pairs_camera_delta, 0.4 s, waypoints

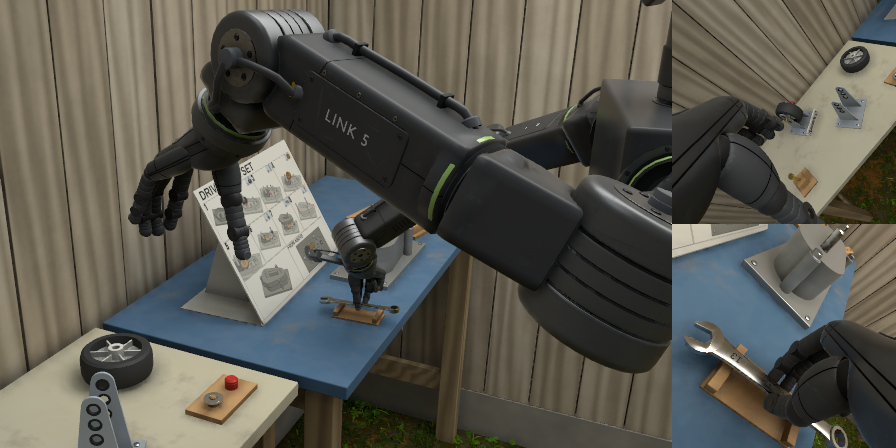R 49 161 1633, -3 93 37, 34 -34 88, 9, tips 13 29 104, 20 50 105, 5 50 105, -8 33 50, -18 33 45. L -122 10 726, -2 93 37, 79 24 -56, 81, tips 13 10 103, 18 -89 104, 3 -90 105, -11 -90 102, -24 -88 86. Base. Camera 782, 2 -93 -37

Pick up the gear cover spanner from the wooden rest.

R: position x=+25 y=-72 z=-34 rotation rx=-0.1 ry=+0.0 rz=+0.0 grip=-9 thumb thumb_x=+1 thumb_y=+17 thumb_z=-6 index index_x=-1 index_y=-8 index_z=-3 middle middle_x=+0 middle_y=-9 middle_z=-4 ring ring_x=+0 ring_y=+1 ring_z=-2 little little_x=+0 little_y=+0 little_z=-1 | L: position x=+1 y=+0 z=+0 | base forward=+0 left=+0 turn_left=+0.0
